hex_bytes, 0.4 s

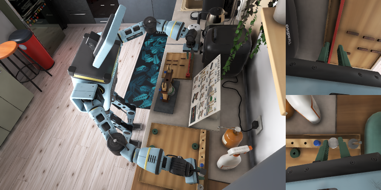R 130 1038 192, 57 82 -2, -3 -1 -100, 27. L 204 1056 1073, -1 100 -2, -97 0 26, 24. Base. Camera 2028, -14 81 57, 99 17 0

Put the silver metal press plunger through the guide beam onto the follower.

884801743800800800FDA800800800800800800C82800800800
